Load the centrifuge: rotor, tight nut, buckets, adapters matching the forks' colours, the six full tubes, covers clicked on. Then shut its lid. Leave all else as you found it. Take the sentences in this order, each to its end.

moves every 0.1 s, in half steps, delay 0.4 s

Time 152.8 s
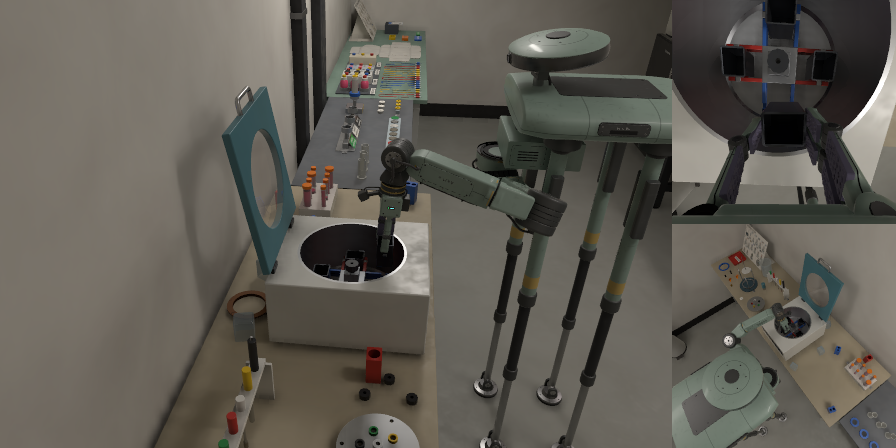C530 R533698560491600502510499599051e624660537

hold
hold
hold
R491518501
R483536503
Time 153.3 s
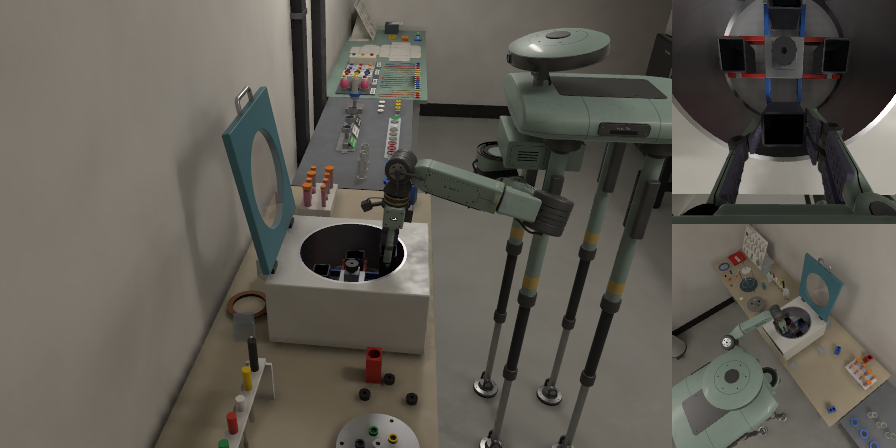C530 R534701559491600501512500599051e625661536

R485542502
R492536502
R498520501
hold
hold
hold
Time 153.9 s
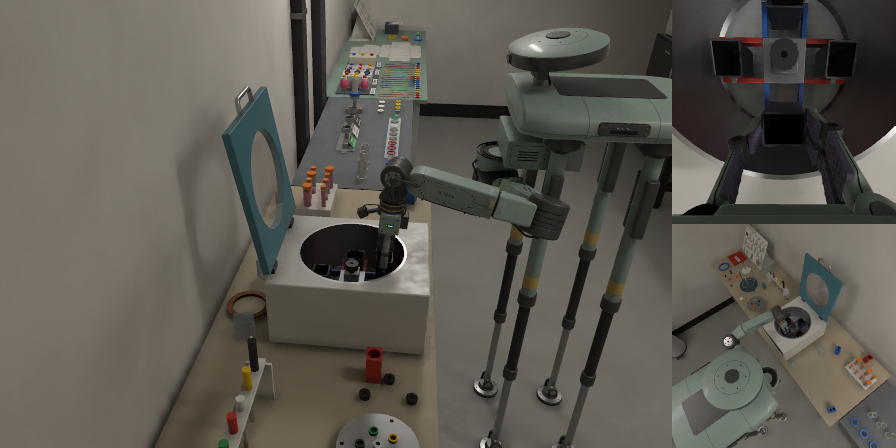C530 R531708559492600501512500599051e622664535

R500516500
R500534500
R500542500
R500536500
R502530499
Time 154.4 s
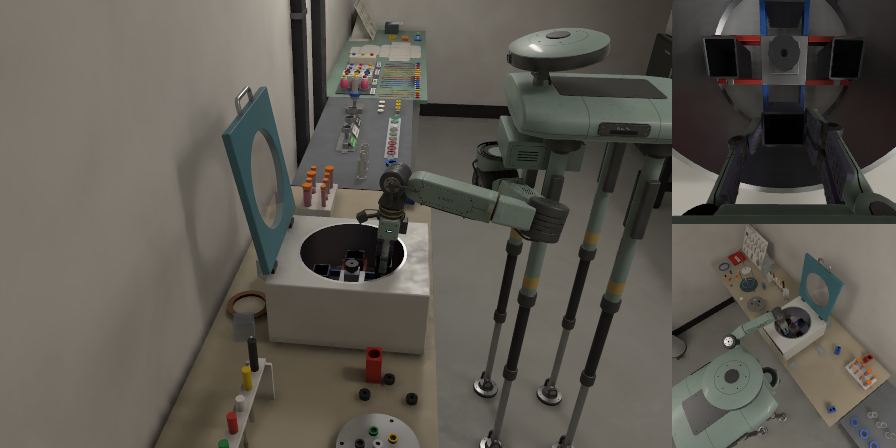C530 R531711559491600501512500599051e623665535

R502524499
R500512500
hold
hold
hold
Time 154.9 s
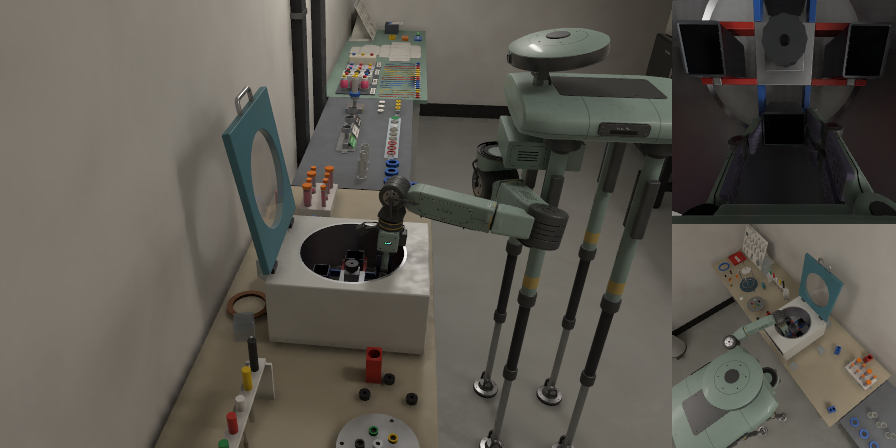C530 R531720559491600501512500599051e623669534

R500502500500500500514
hold
hold
hold
hold
hold
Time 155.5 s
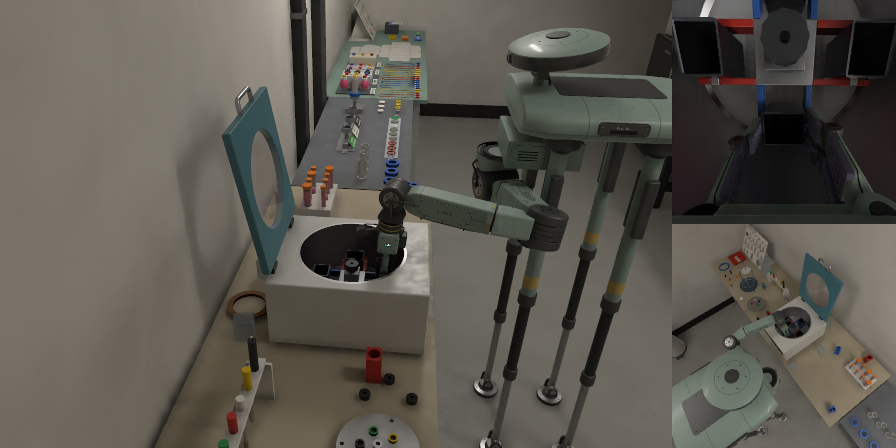C530 R531721559491600501512500599054e623670534

R499476498
R499450494
R498422480
R497412464499500498493
R491416442
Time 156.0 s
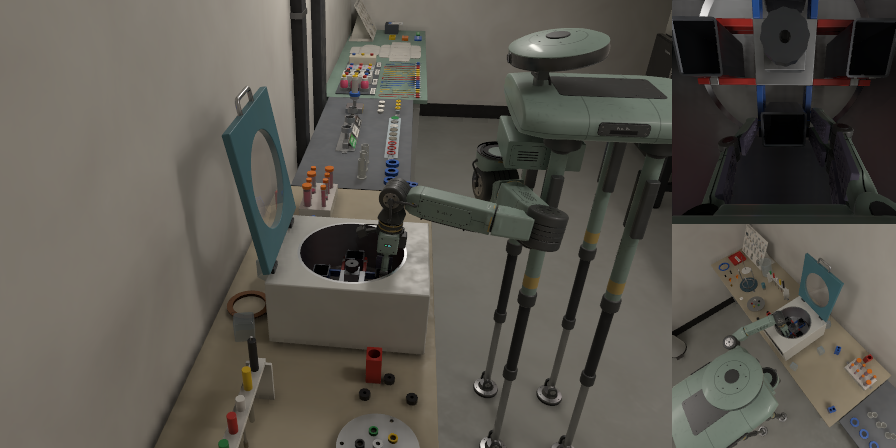C530 R531721559491600501512500599065e623669534

R489428423500500496500
R488450405500498496500
R486472399500498496500
R486488390498498497500
R486498390498498497500
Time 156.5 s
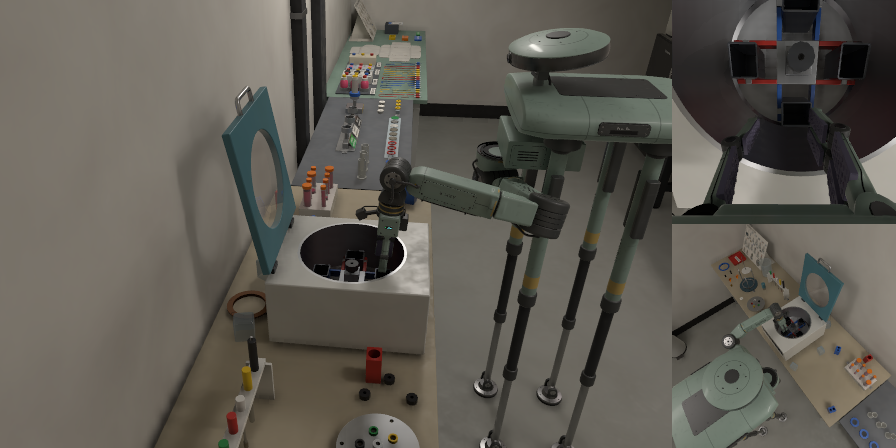C530 R530700550492600501512500599058e621660536

R485504388498498497500
R486510390498498497500
R486530394498498497500
R488554409496498498500
R491580433495498496500
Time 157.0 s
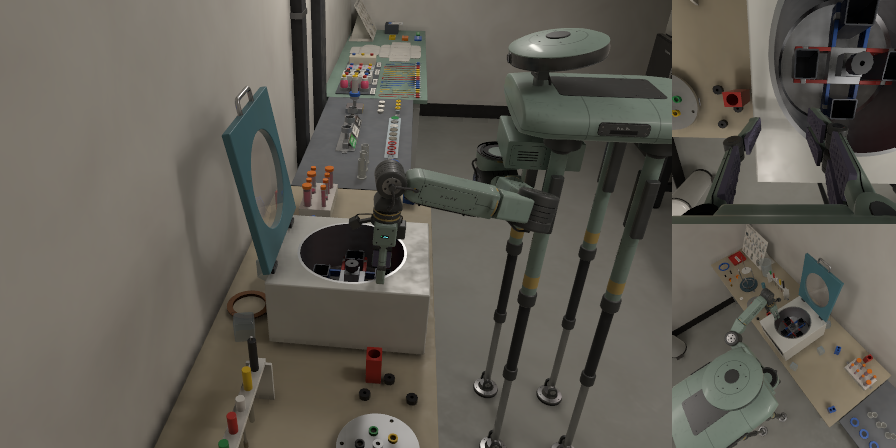C530 R526695523496600502510499599058e613659537

R493596457
R496592477
R499576487
R500546493
R499522498
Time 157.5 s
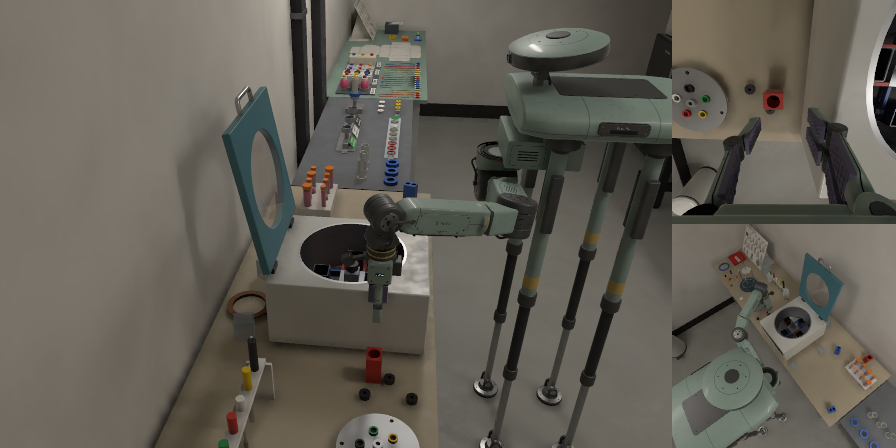C530 R523707500499600501509499600058e604666536

R498506501
hold
hold
R499522498
R498544497500502500500
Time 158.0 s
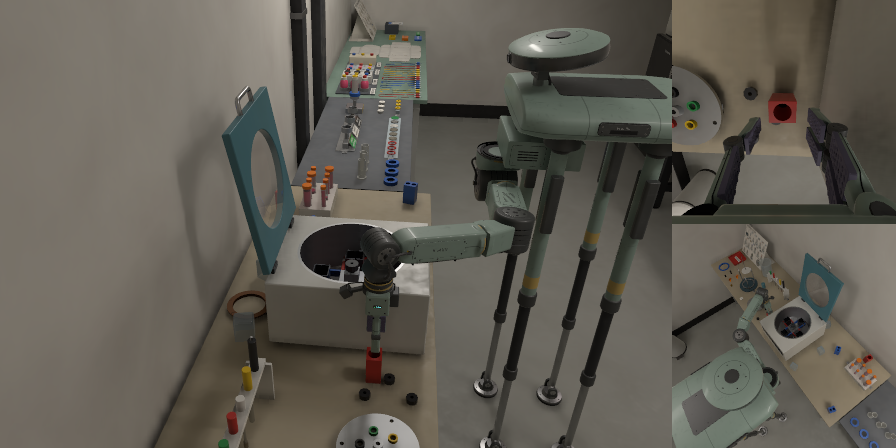C530 R523721497499600500509500600058e604671535

R498556497
R499552498
R500532500
hold
hold
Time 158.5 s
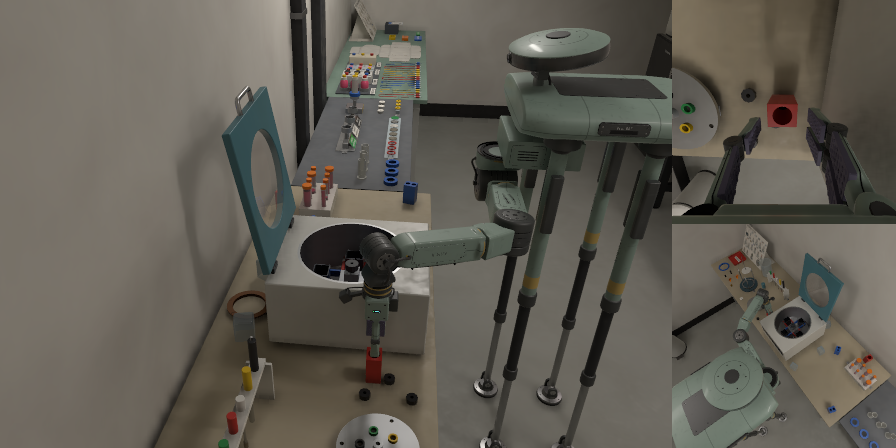C530 R522726497499600500509500600058e604675534

R500498500500500500473
hold
hold
hold
hold
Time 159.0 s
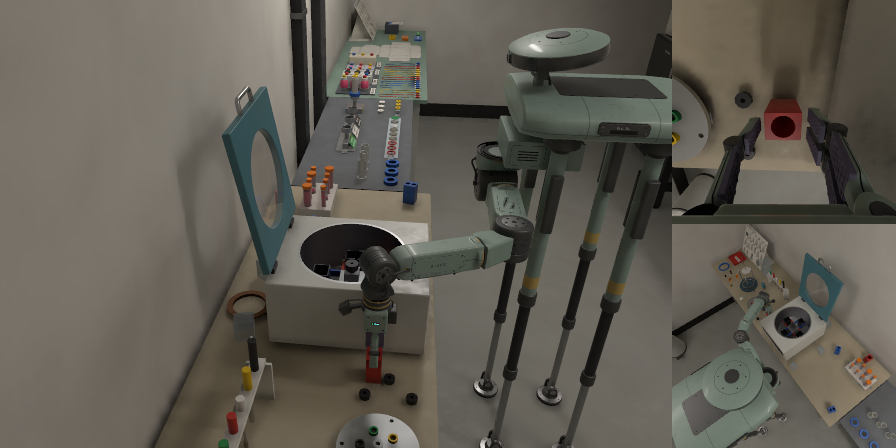C530 R522732497499600500509500600058e605677534

hold
hold
hold
hold
hold
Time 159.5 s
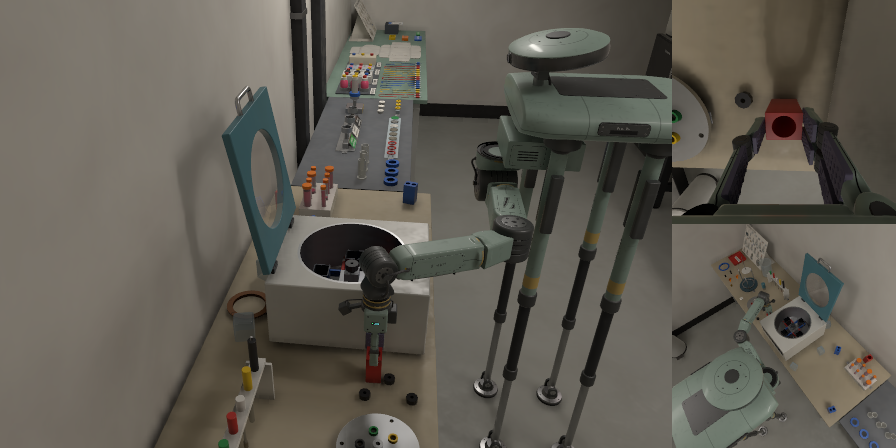C530 R522732497499600500509500600044e605677534

R500478500
R499452503500502500500
R500422507500510500500
R498406513500516500500
R497396518500524500500
R497398523501528497500
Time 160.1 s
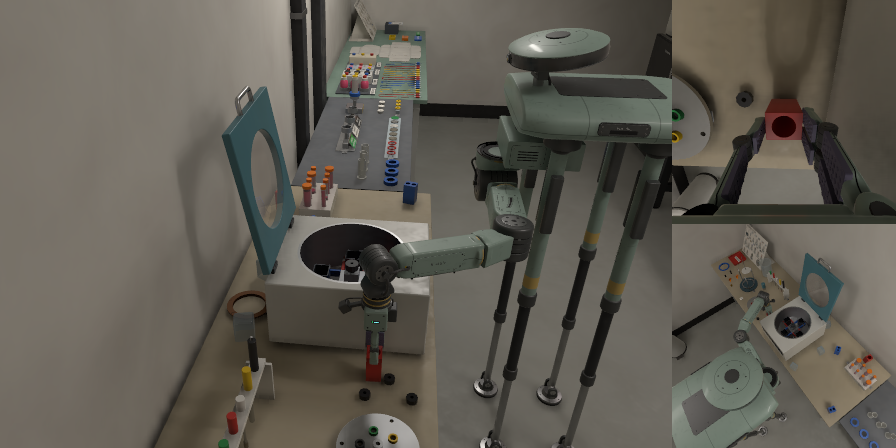C530 R522727497499600500510500600044e605675534

R497398523501532497500
R496396525500532500500
R497398530500534500500
R497404534500536500500
R494424545500536500500
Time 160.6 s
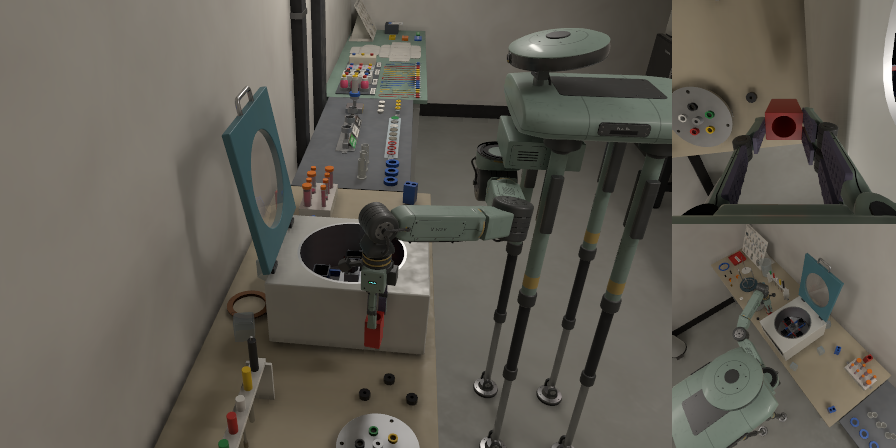C530 R522701502500600500531500595044e602662537

R493442558500536500500
R491466571502538499500
R490484578502538499500
R488498582502538499500
R489502583502536499500
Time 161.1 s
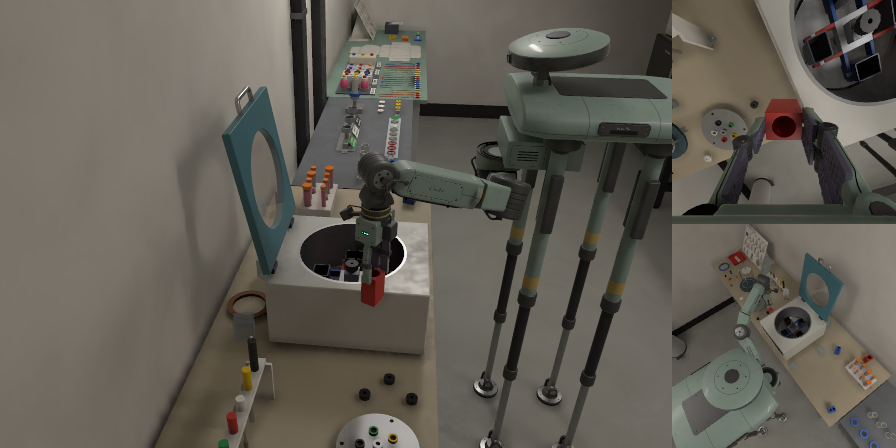C530 R520679513500600500560501580044e600651541

R490506585500536500500
R490508585501538502500
R489512583503538501500e501496502
R488514586503538501500e496490505
R488516586502538499500e489494504
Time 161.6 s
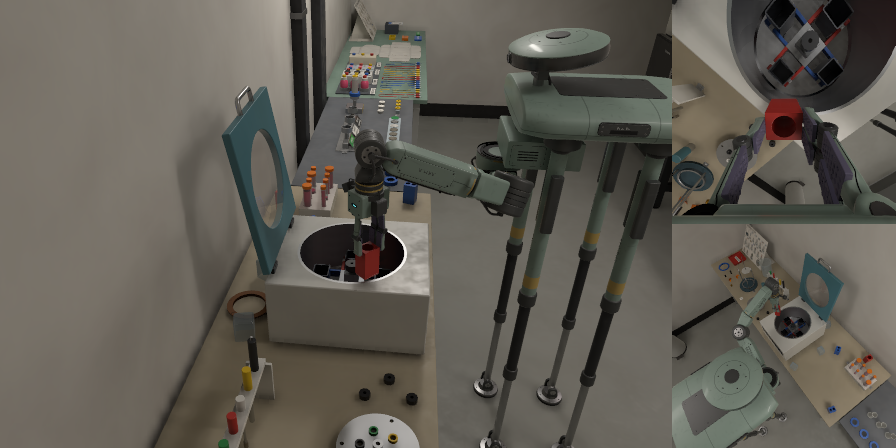C530 R518678534500600499583500555044e601651541

R490516585502538499500
R489516583502536499500
R489516583501536502500
R489518583501536502500
R490522581500536500500
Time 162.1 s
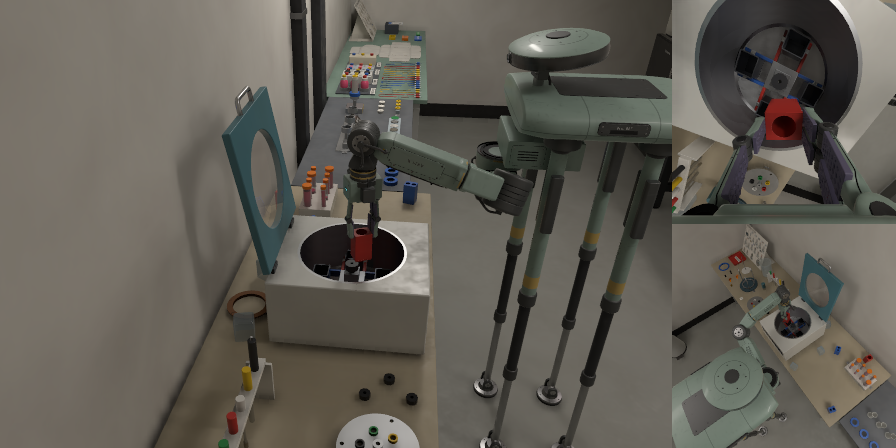C530 R515682557500600500597500523044e599650542

R491530563502528499500
R494536545502520499500
R497526523502510499500
R498514508500504500500
R500506500
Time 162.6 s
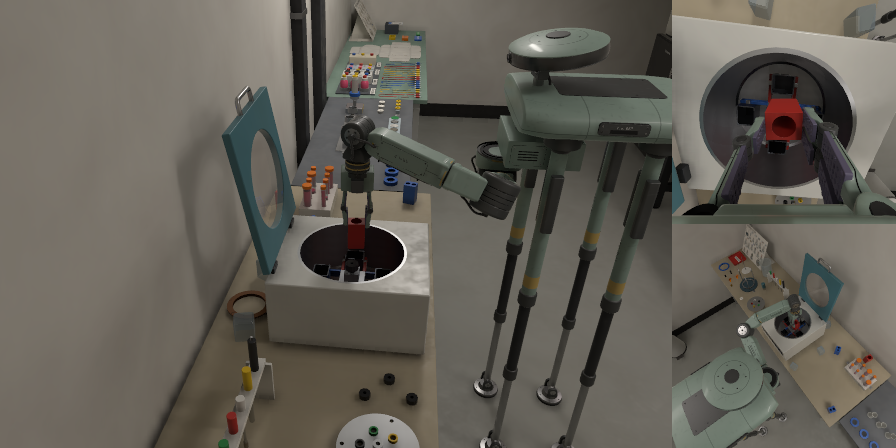C530 R513688577500600500600500492044e592653543

hold
hold
hold
hold
R501512506
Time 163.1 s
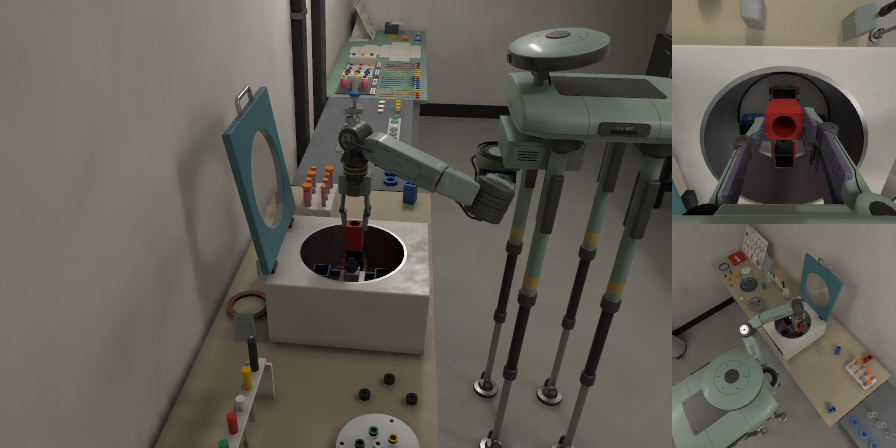C530 R513692580500600500599500488044e591655542

R502526511
R501536513
R502536511501500502500
R502532508
R501524502
R500512500
hold
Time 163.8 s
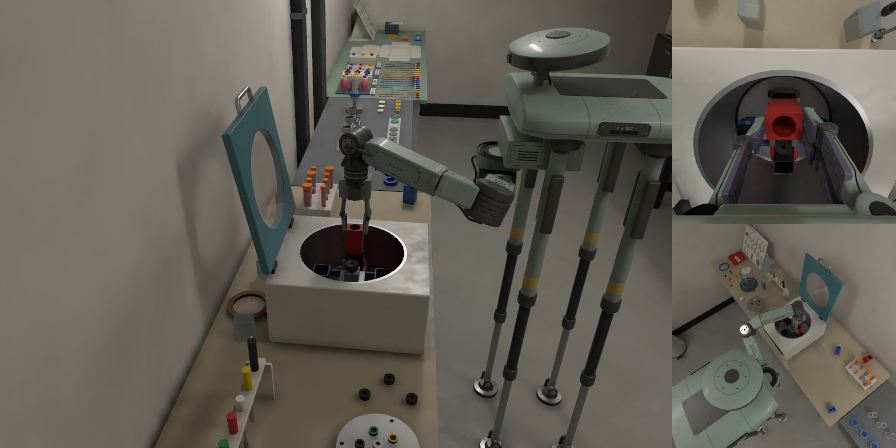C530 R513697582500600500599500488044e591658541

hold
hold
R500522500
R500546500
R500560500
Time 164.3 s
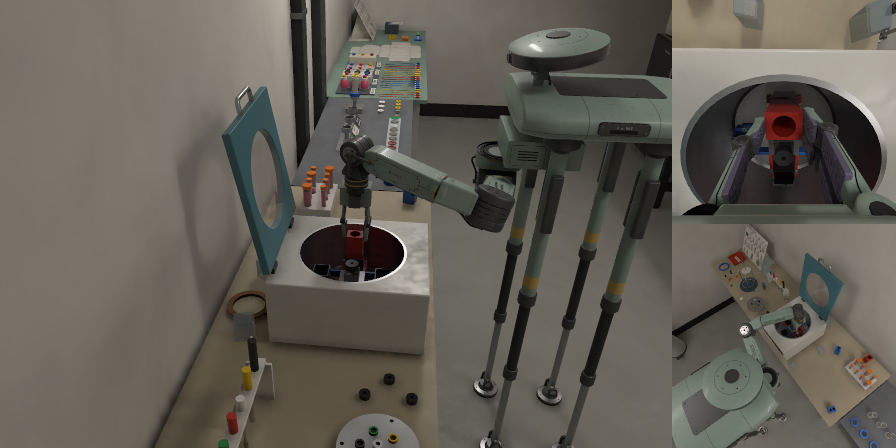C530 R513701583500600501599501488044e591660541

R500554500
R501544502
R500532500
R500518500
hold
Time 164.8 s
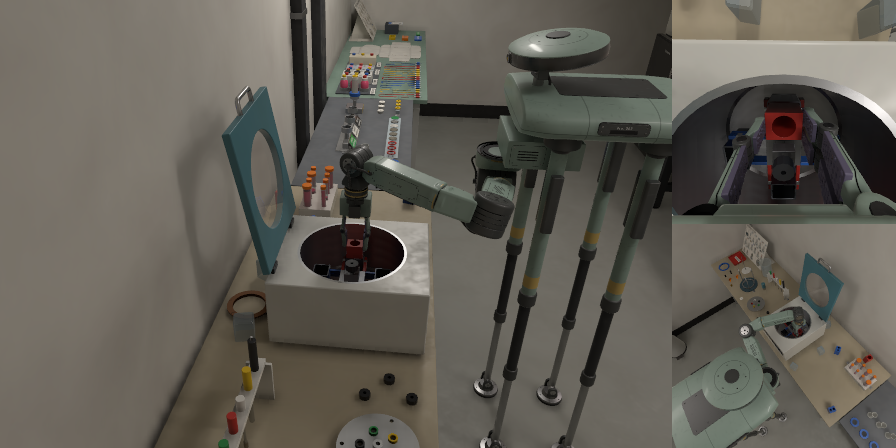C530 R513712583500600501599500488044e591665539

hold
R500502500500500500515
hold
hold
hold
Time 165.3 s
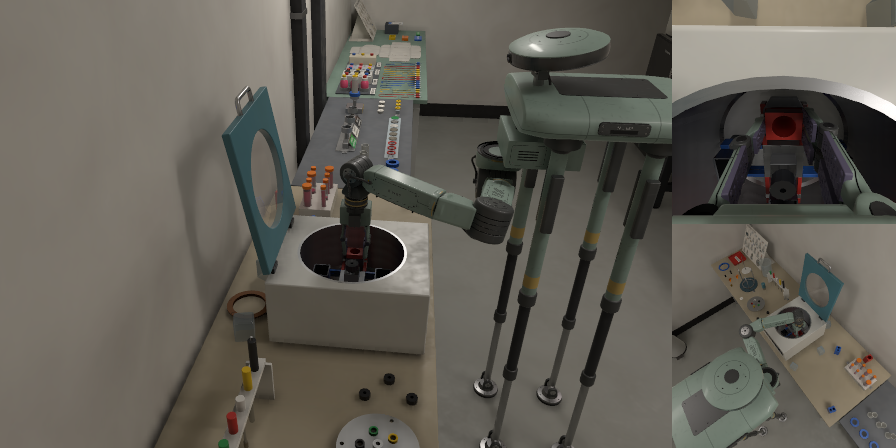C530 R513716583500600501599500488044e591667539

hold
hold
hold
hold
R498476501
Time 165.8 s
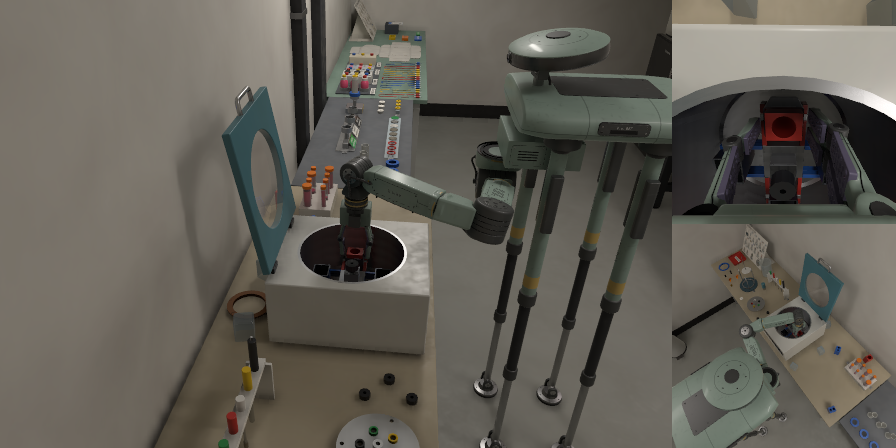C530 R513716583500600501599500488059e592667539

R499450503
R495424508500498500500
R491412517500494500500
R477424544500488500500
R466446572499484498500
R456472591499480498500
R452492596500478500500
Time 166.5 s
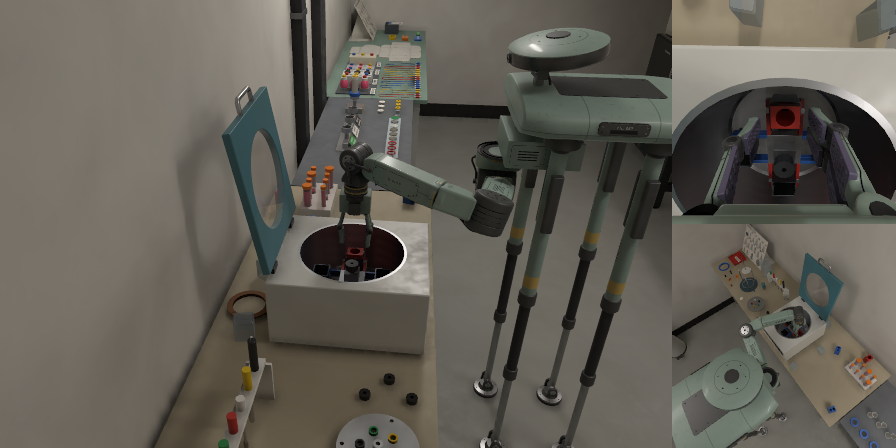C530 R512702585499600501599501490059e590660541

R453508593500478500500
R453518593500480500500
R454528595501480502500
R455534592501480502500
R455538589501480502500
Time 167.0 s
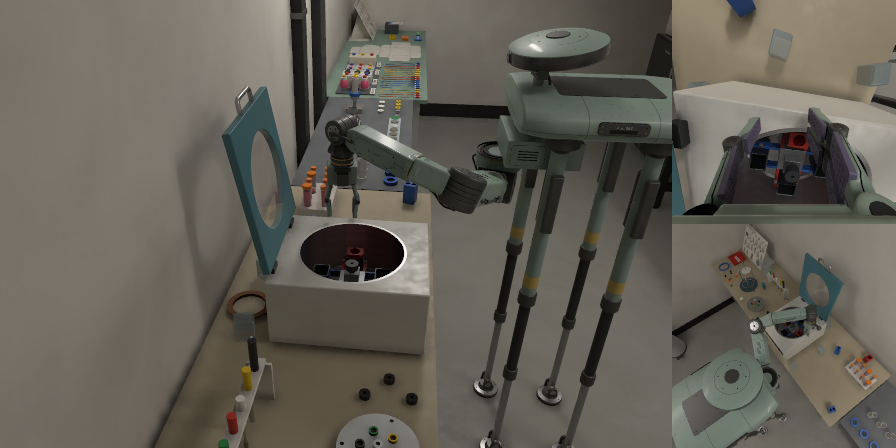C530 R502695606500600500600500507059e572652553

R454540588501480502500
R455542589501480502500
R455542589501480502500
R456544587498480501500
R459548583498480501500
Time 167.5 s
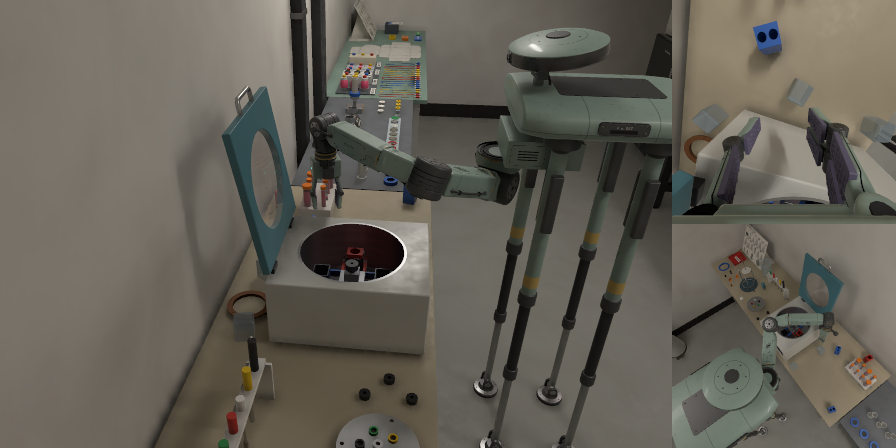C530 R490704631500600500597499525059e554652568

R468550563501486502500
R478548541501490502500
R488534519
R495518508
hold
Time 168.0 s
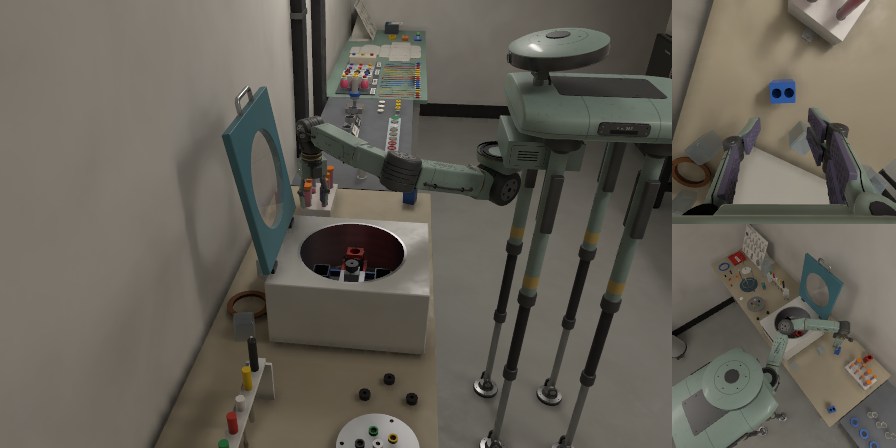C530 R480716652501600499591500541059e540657586

R500502500
hold
hold
hold
R500522500
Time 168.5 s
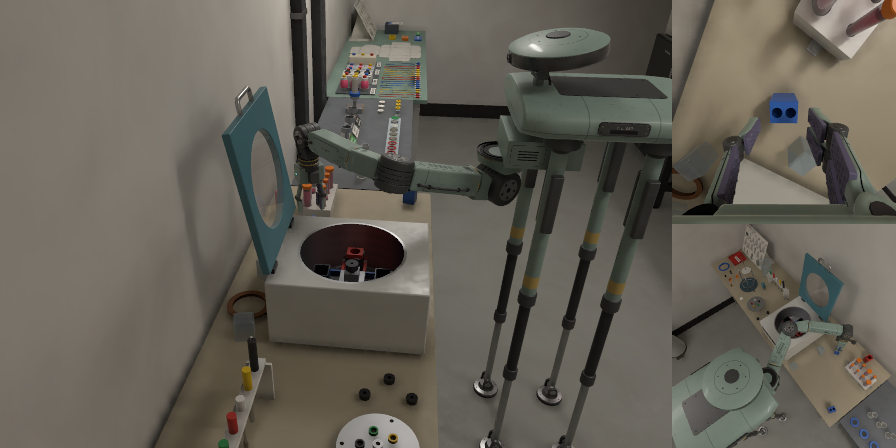C530 R478721655500600500590500543059e539660588

R500544500
R500556500
R500550500
R500532500
hold
hold
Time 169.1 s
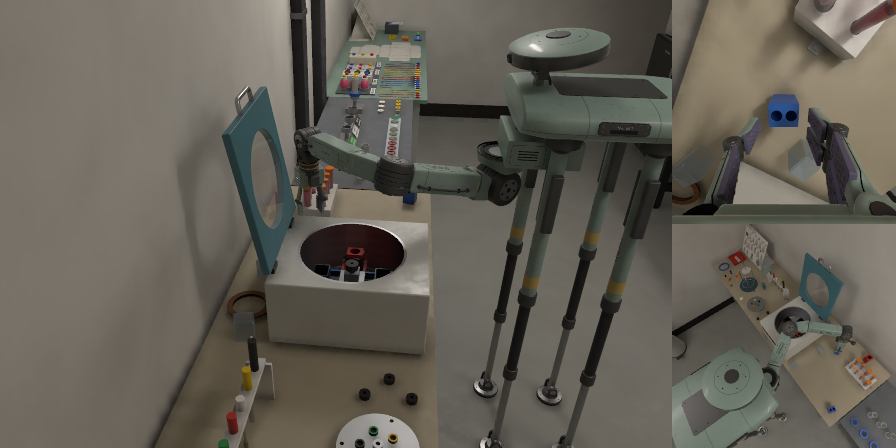C530 R478727655500600500590500543059e538663588

R500498500500500500472
hold
hold
hold
hold
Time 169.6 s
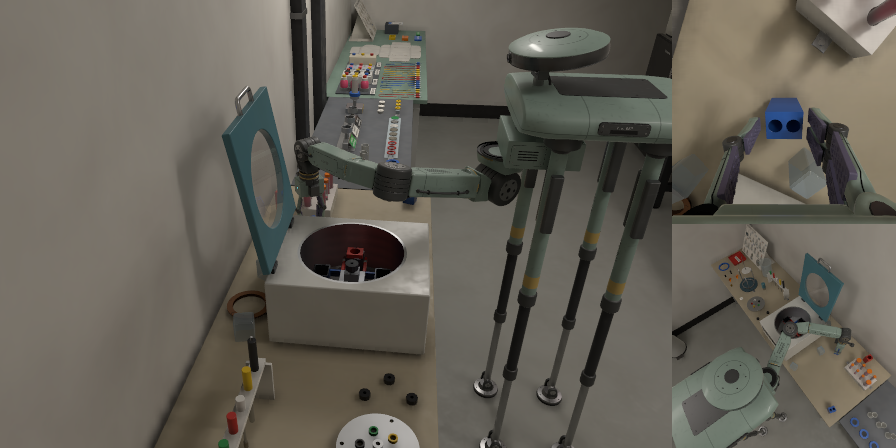C530 R478732655500600500590500543059e537665587

hold
hold
hold
hold
hold
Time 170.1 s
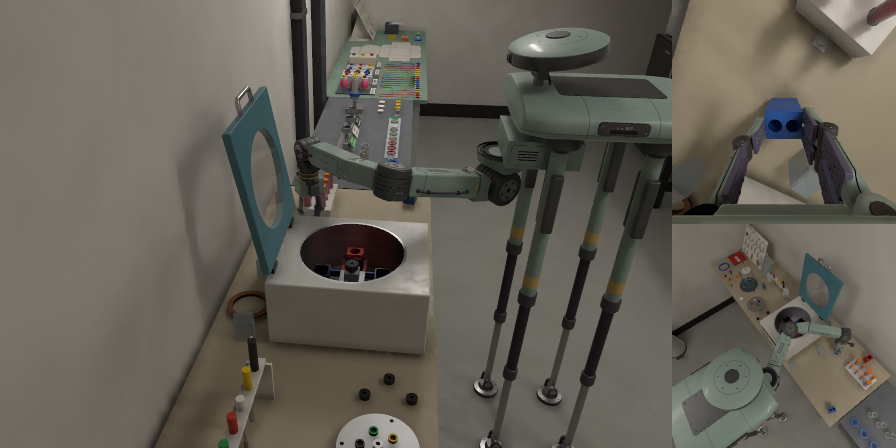C530 R478732655500600500590500543044e537665587

R502478499500498500500
R503452493500496500500
R511428479500492500500
R518414464500486500500
R526414450500480500500
R532416441500478500500e541464452
